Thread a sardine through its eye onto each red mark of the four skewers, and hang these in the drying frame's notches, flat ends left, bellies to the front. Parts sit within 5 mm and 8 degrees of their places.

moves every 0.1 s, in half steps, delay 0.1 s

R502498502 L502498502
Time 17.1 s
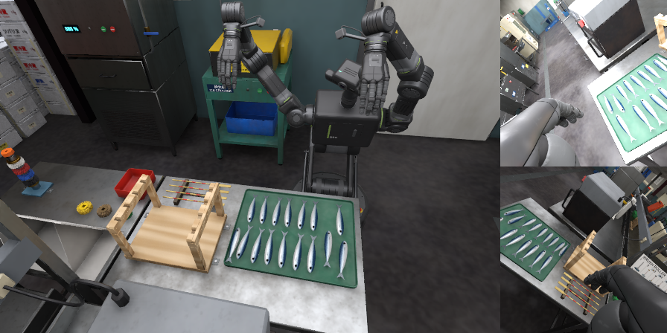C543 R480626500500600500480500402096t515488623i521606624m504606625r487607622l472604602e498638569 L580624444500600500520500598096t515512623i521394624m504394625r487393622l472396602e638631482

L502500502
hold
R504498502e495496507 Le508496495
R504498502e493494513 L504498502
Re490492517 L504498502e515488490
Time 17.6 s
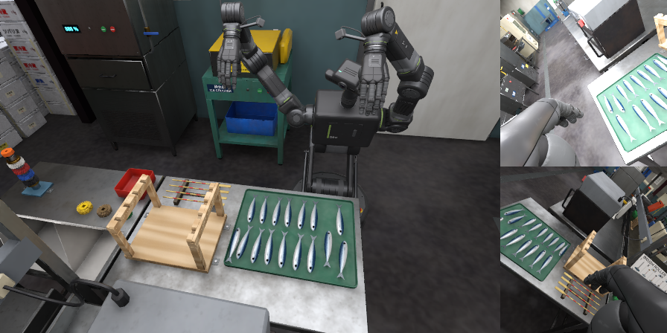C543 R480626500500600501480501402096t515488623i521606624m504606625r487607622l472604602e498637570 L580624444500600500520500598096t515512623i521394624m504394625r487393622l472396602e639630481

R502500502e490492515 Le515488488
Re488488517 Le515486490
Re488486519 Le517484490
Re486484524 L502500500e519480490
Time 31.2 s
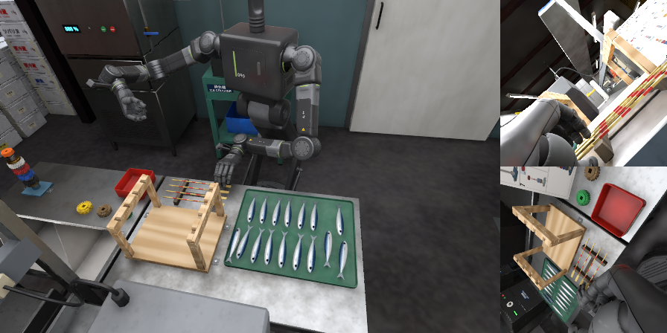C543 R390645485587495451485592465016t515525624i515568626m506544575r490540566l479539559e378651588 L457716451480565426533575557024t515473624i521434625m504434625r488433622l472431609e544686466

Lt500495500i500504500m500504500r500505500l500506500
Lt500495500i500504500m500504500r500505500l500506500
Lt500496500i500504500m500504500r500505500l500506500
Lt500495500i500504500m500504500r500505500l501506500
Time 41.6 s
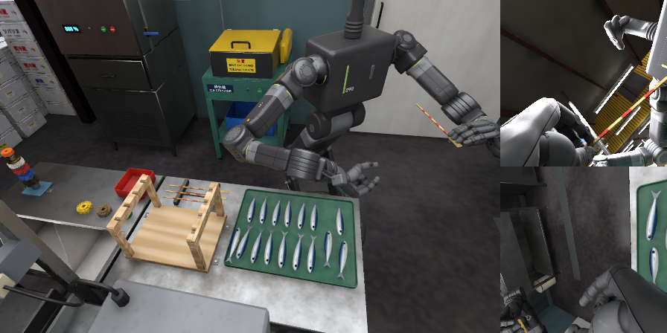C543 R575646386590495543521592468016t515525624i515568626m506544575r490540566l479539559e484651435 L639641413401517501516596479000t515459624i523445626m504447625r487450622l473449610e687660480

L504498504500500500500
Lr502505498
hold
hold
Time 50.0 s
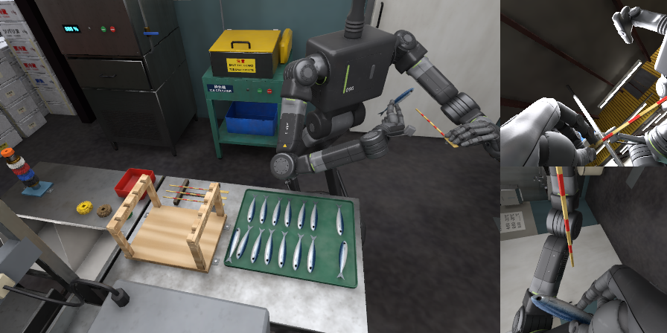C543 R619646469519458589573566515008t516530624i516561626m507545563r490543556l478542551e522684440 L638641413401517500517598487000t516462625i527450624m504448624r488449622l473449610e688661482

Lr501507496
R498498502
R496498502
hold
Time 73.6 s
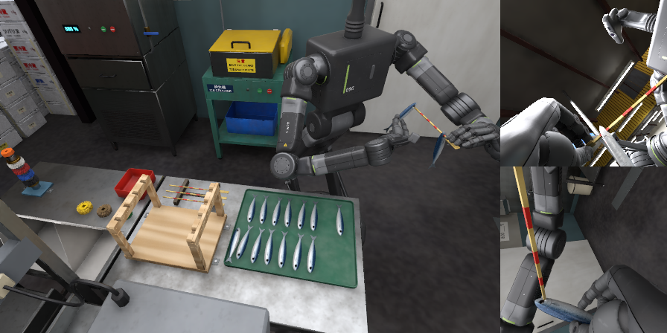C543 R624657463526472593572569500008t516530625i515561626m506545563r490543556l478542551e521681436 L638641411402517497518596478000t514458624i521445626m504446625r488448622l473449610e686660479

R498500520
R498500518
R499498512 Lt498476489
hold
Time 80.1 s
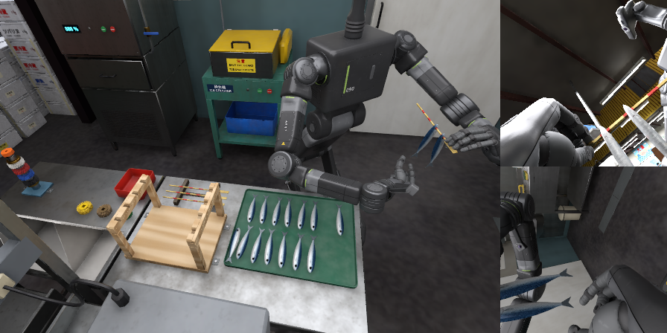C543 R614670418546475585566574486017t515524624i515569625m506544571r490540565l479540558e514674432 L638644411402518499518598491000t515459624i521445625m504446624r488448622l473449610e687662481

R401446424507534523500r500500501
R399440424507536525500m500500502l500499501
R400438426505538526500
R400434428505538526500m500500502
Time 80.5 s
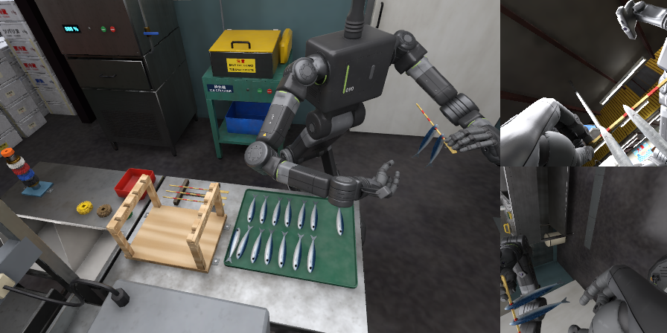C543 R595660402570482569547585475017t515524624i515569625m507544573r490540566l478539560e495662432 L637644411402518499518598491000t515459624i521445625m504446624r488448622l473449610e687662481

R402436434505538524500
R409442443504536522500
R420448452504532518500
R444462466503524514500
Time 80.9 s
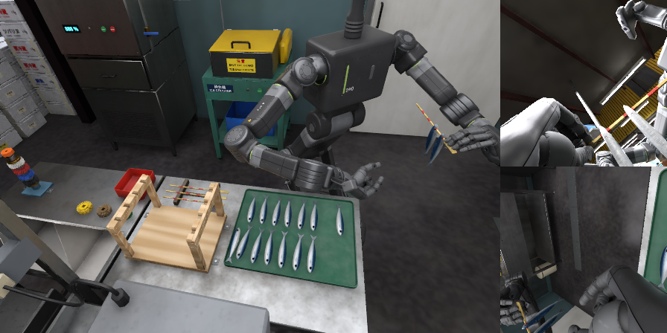C543 R577649389587492549526591468017t515524624i515569625m507544574r490540566l478539560e482648436 L637644411402518499518598491000t515459624i521445625m504446624r488448622l473449610e687662481

R466474480501514508500
R485486492500506504500
hold
hold
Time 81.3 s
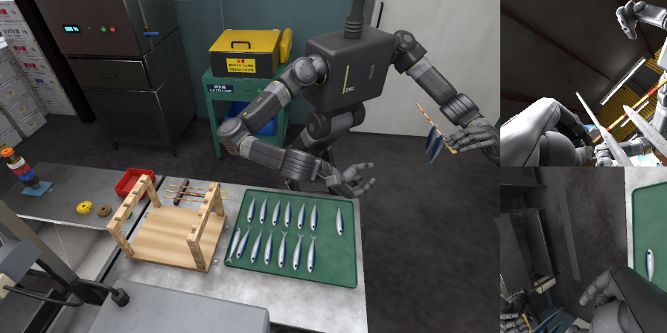C543 R572646386590495543520592468017t515524624i515569625m507544574r490540566l478539560e479645437 L637644411402518499518598491000t515459624i521445625m504446624r488448622l473449610e687662481

hold
hold
hold
R505498506
hold
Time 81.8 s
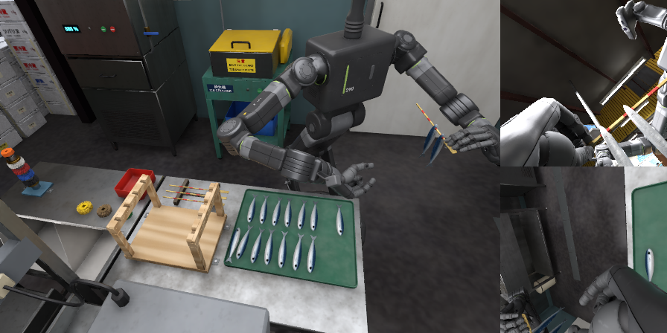C543 R572646386590495543521592468017t515524624i515569625m507544574r490540566l478539560e479645437 L637644411402518500518598491000t515459624i521445625m504446624r488448622l473449610e687662481

hold
hold
hold
B500504494
B501510484
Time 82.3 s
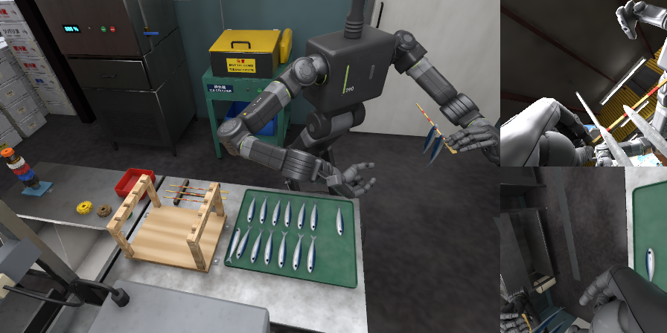C543 R572646386590495543521592468017t515524624i515569625m507544574r490540566l478539560e479645438 L637644411402518500518598491000t515459624i521445625m504446624r488448622l473449610e688662481

B501518473
B502525463
B503532452
B503538444
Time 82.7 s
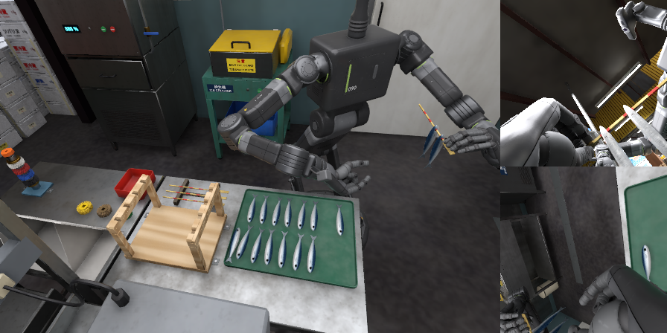C543 R569646391594495535518592466017t515524624i515569625m507544574r490540566l478539560e482645453 L636644410402518509517598490000t515459624i521445625m504446624r488448622l473449610e694662474

B504542437
B505546431
B505549426
B506551422
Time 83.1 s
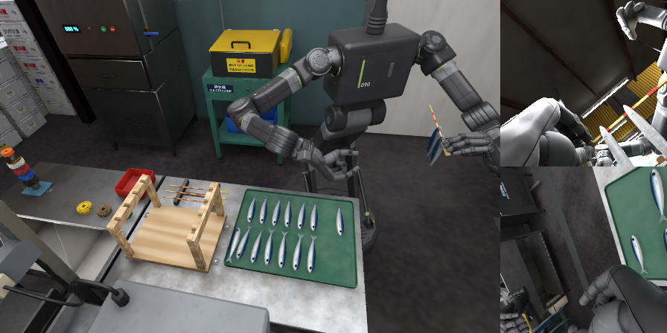C543 R563646402599495515511592463017t515524624i515569625m507544574r490540566l478539560e491645481 L633644407406518528514598487000t515459624i521445625m504446624r488448622l473449610e702662458

B506551422
B506552423
B506551423
B505548427
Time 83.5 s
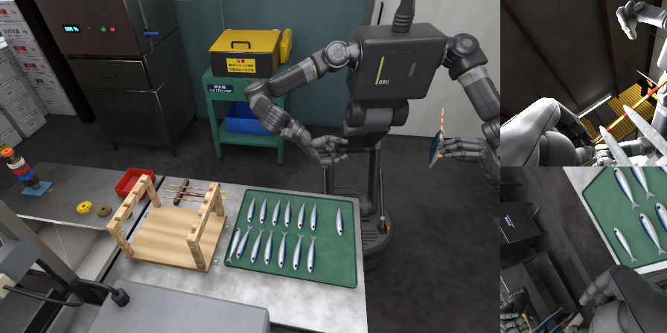C543 R560646417600495492502592462017t515524624i515569625m507544574r490540566l478539560e508645511 L628644405415518549511598484000t515459624i521445625m504446624r488448622l473449610e707662438

Lt502476490r501505498 B504544434
B504540440
B504535446
B503529456
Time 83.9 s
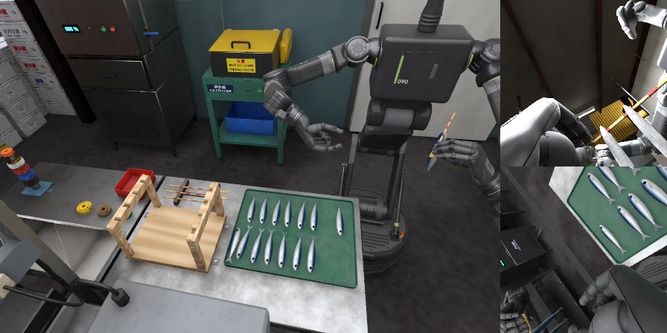C543 R560646429596495472494592462017t515524624i515569625m507544574r490540566l478539560e525645530 L625644405426518565507598482000t515459625i521445625m504446624r488448621l473449610e708662422

B502523466
B501515478
B500507489
hold
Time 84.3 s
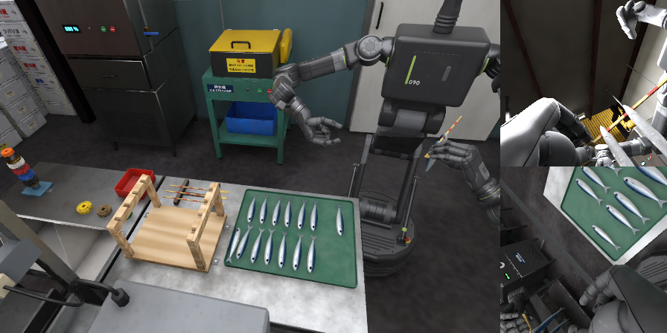C543 R561646434593495464490592463017t515524624i515569625m507544574r490540566l478539560e534645537 L623644404432517571505598481000t515459625i521445625m504446624r488448621l473449610e708662416

hold
hold
hold
hold
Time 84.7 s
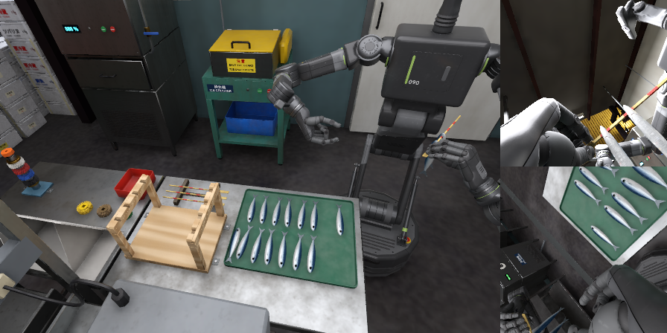C543 R559646435593495464491592463017t515524624i515569625m507544574r490540566l478539560e533645537 L622644405432518571506598481000t515459625i521445625m504446624r488448621l473449610e708662416

hold
hold
hold
R502498502
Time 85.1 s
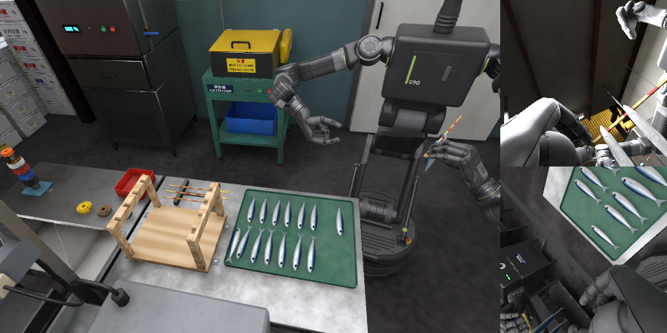C543 R560646435593495464491592463017t515524624i515569625m507544574r490540566l478539560e533645537 L622644404432518571506598481000t515459625i521445625m504446624r488448621l473449610e708662416

R504504498502502504500
R505512491503502512500
R508526481508504521500
R509540473511508531500
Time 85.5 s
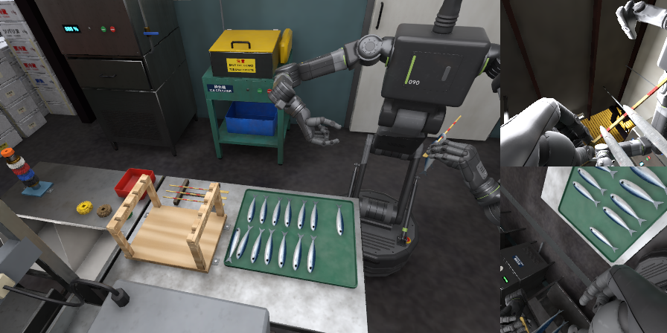C543 R560648434593500463486592465017t515524624i515569625m507544574r490540566l478539560e533645536 L622644404432518571506598481000t515459625i521445625m504446624r488448621l473449610e708662416

R510554465514512541500
R512564461517514548500
R515570456520516552500
R516572458518516554500
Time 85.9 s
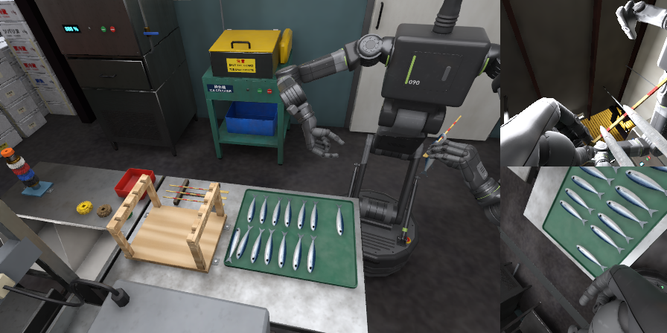C543 R561661426585530458458588477017t515524624i515569625m507544574r490540566l478539560e533645528 L622644404432518571506598481000t515459625i521445625m504446624r488448621l473449610e708662416

R516576458518516554500
R516576460516516555500
R518576462514518555500
R520578466514518555500
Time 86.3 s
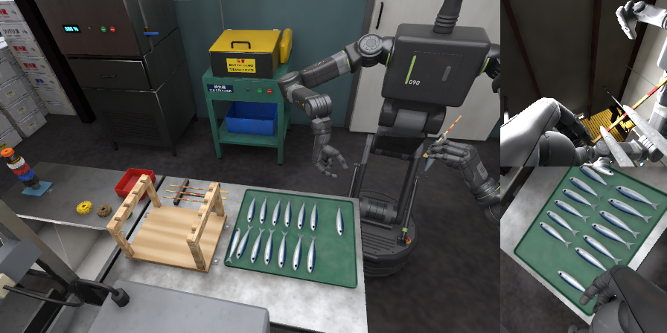C543 R563678417563563455427568493017t515524624i515569625m507544574r490540566l478539560e536649514 L622644404432518571506598481000t515459625i521445625m504446624r488448621l473449610e708662416

R521578468512518555500
R521580470510518555500
R523580473508518555500
R524578479508518555500e554534426
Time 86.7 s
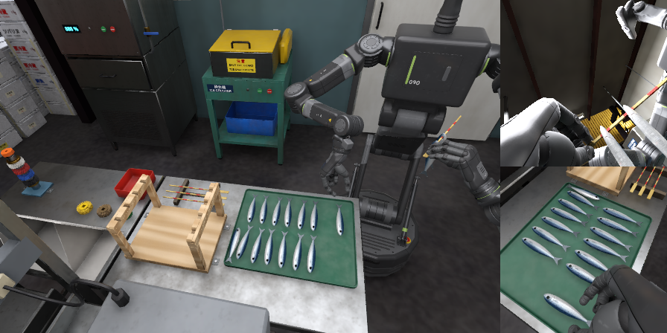C543 R565695411530584456407537507017t515524624i515569625m507544574r490540566l478539560e544655499 L622644404432518571506598481000t515459625i521445625m504446624r488448621l473449610e708662416

R523570485505516550500e553530436
R517558490505512542500
R512540495503508530500
R508524497500506520500
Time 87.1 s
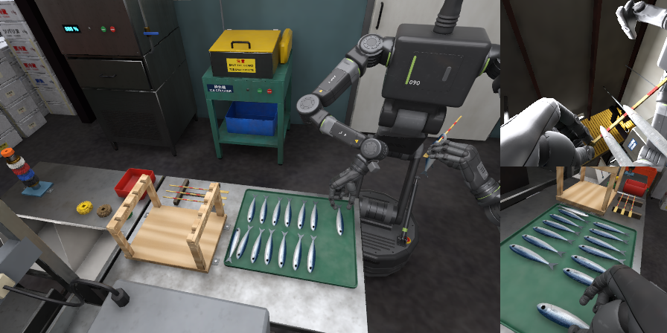C543 R567708407498591458402506517017t515524624i515569625m507544574r490540566l478539560e553661489 L623644404432518571506598481000t515459625i521445625m504446624r488448621l473449610e708662416

R504510500
hold
hold
hold
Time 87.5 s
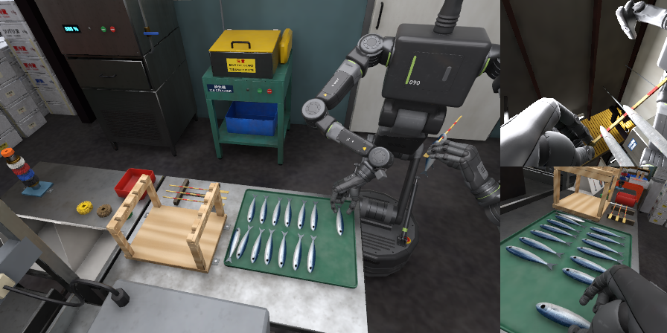C543 R568711407492590458402500519017t515524624i515569625m507544574r490540566l478539560e555662488 L623644404432518571506598481000t515459625i521445625m504446624r488448621l473449610e708662416

hold
Lt500476489i499516493m501505498r500504498
R498498502
hold
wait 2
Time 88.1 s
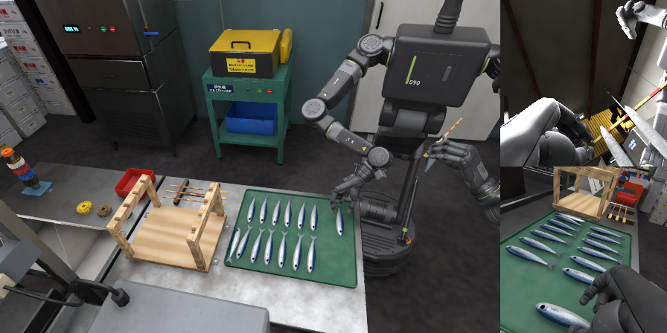C543 R567711407492590458402500519017t515524624i515569625m507544574r490540566l478539560e555662488 L623644404432518571506598481000t515459625i523446625m505446625r487448622l473449610e708662416

R500508502
R500518502500502500500
R500530502
R500534502500502500500
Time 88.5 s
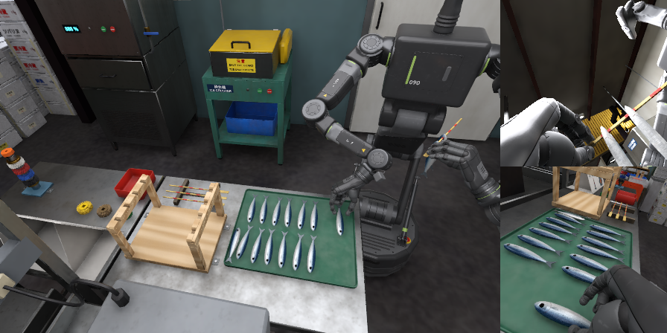C543 R567714407492591458402500520017t515524624i515569625m507544574r490540566l478539560e556663488 L623644404432518571506598481000t515459625i523446625m505446625r487448622l473449610e708662416

R500530502
R500520502t500503500i500498500
Rt500505500i500496500
Rt500505500i500496500
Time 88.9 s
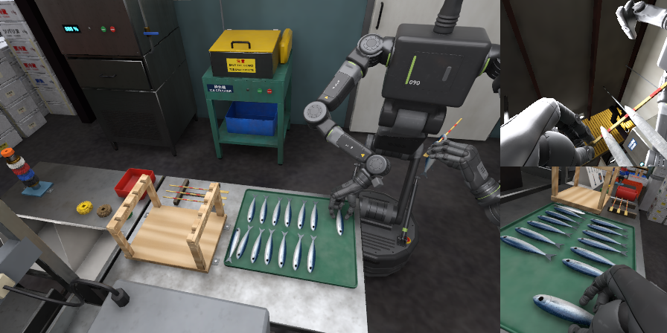C543 R567719407492590458402500521015t516526625i515567625m507544574r490540566l478539560e557665488 L623644404432518571506598481000t515459625i523446625m505446625r487448622l473449610e708662416

Rt500505500i500496500
Rt499505500i500496500 Lt501475489r501505497
Rt499505500i500495500
Rt499501500i500499500
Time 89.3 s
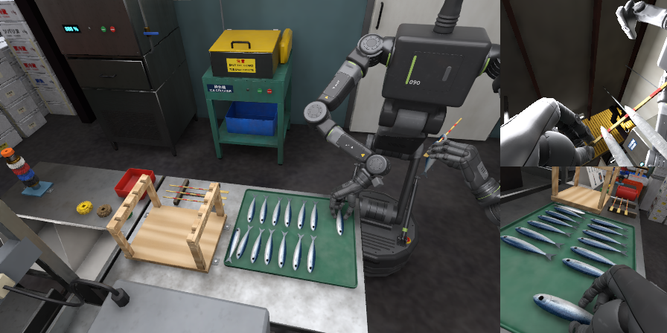C543 R567718407492590458402500521010t516529625i515564626m507544574r490540566l478539560e557665488 L623644404432518571506598481000t515459625i523446625m505446625r488448621l473449610e708662416

Rt500509497i501492497m500500499r500500499l501500499
Rt501518494i503484494m500500497r500500497l501500497
Rt501524491i503479492
Rm500500497r500500497l501500497
R500494502i503480492m500500497r500500497l501501497
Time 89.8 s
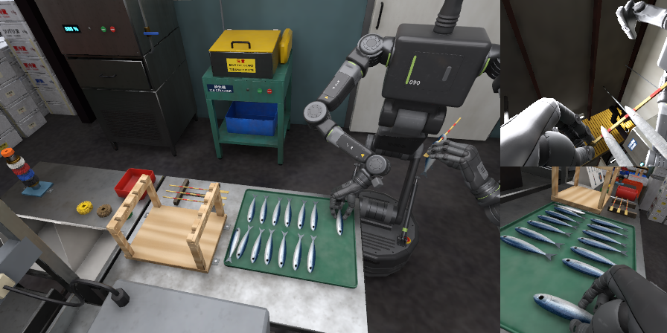C543 R567719407492591458402500521006t516532624i515562625m507544572r490540563l479539557e557665488 L623644404432518571506598481000t515459625i523446625m505446625r488448621l473449610e708662416

R502486504m500500497r500500497
R509472505500496496500t501517494i503482494m500500497r500500497l500500498e488484501
R519462510501490488500t501510497i502489497m500500497r500500497l500500498
R536456518501480476500t500508498i501491498m500500497l500500498
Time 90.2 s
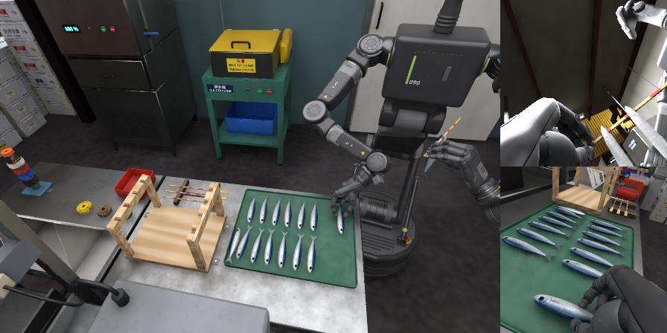C543 R569715408496591458402503518006t516532624i515562625m507544568r490540560l479539554e555663489 L623644404432518571506598481000t515459625i523446625m505446625r488448621l473449610e708662416

R553458526502474466500m500500497r500501497l500501498
R566460535501466458500t501510498i502489497m500500497
R577464540501462452500t501513496i502487496m500500497l500501499
R581464544501460450500t501516495i502485495m500501498r499501499l500501499e465490550
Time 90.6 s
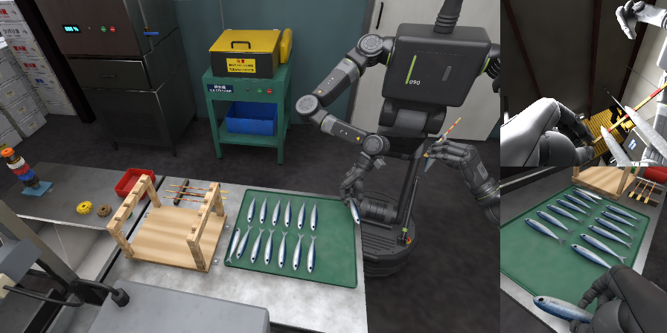C543 R583707414529588462405530497007t515531624i516562625m507544564r491541557l479540552e548661497 L623644404432518571506598481000t515459625i523446625m505446625r488448621l473449610e708662416

R581464546499460450500t502518494i503483494e469490548
R584462549499460450500t502519493i504481492r499501499l500501499e473492549 Lt502475489i497516493r501504498
R586462551499460450500t502521492i504479491r500502499e479496549
R588460555496460448500
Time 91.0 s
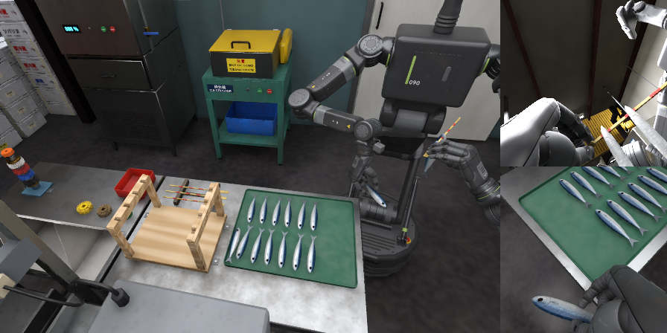C543 R600700423565571474424559473007t516532624i517562625m507545563r490542556l478542551e543659507 L622644404432518571506598481000t515459625i521445625m505446625r488448621l473449610e708662416

R588460555496460448500
R589458557494460448500
R589456557494462448500
R587454557494464448500
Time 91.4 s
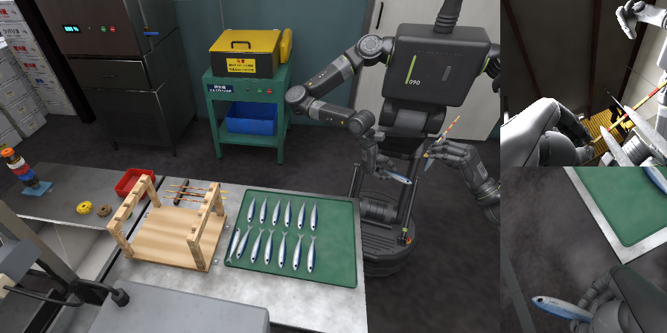C543 R619691435590543492458579455006t516532624i516562625m507545563r490543556l478542551e542661515 L622644404432518571506598481000t515459625i521445625m505446625r488448621l473449610e708662416

R588450555492464447500
R586448555490464445500
R584446555490466445500 Lr500503499
R582444555490466447500
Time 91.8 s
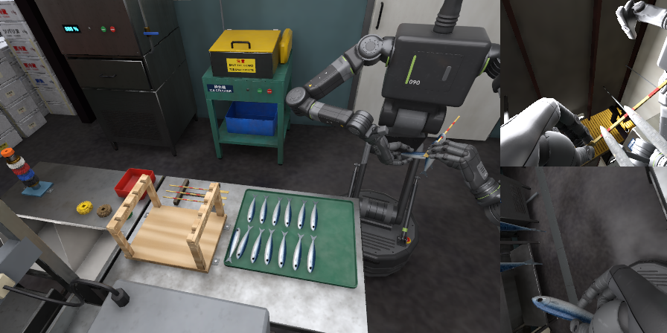C543 R636679446599508514501583444006t516532624i516562625m507545563r490543556l478542551e545667519 L622644404432518571506598481000t515459625i521445625m505446625r488448621l473449610e708662416

R580442554490468447500
R575444546490472449500
R564446535493476456500t503521493i503480492
R550450517495482468500t503517494i502483494m500500499
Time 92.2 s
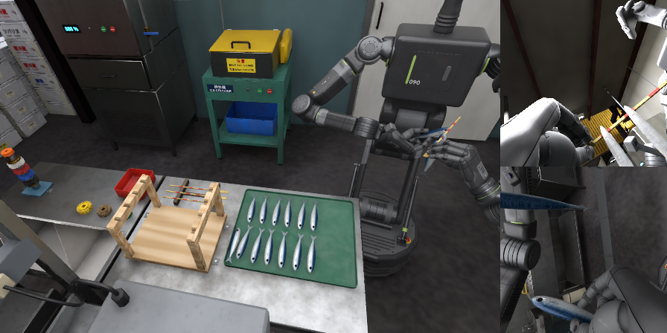C543 R651667456591477534539572443006t516532624i517562625m507545563r490543556l478542551e553676518 L623644404432518571506598481000t515459625i521445625m505446625r488448621l473449610e708662416

R536454500496488478500t502511497i500489497
R523460485t502508498i500492498
R514468478500498496500
R506476481
